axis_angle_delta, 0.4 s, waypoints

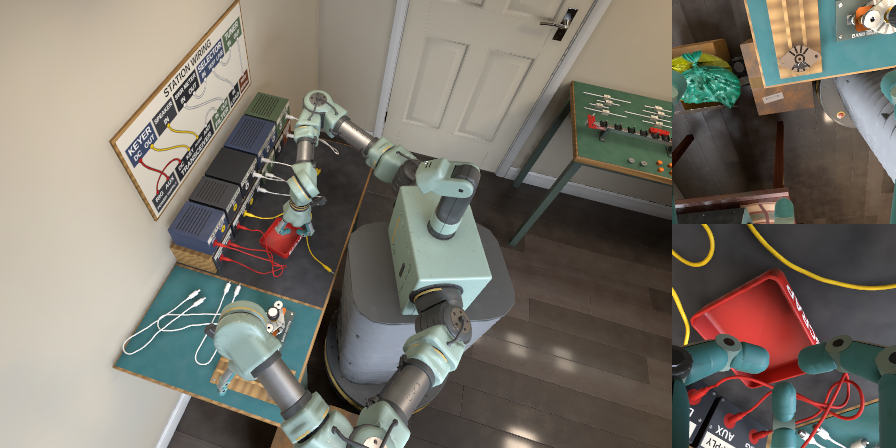R 390 -209 90, 15 -4 -99, 1 100 -4, 24, tips 0 -20 133, 17 10 133, -17 10 133. L 458 282 310, 0 0 -100, 0 -100 0, 142, tips 0 82 147, 71 -41 147, -71 -41 147. Base. Camera 352 508 1190, -8 -55 -83, -100 6 5

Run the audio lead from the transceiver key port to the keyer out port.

right position: -4.8 4.4 0.6; rotation: -0.06 0.14 0.99 41.9; gripper: 2.4; thumb: 0.0 -0.1 0.0; index: 0.0 0.0 0.0; middle: 0.0 0.0 0.0
left position: 0.0 0.0 0.0
base: 0.0 0.0 0.0
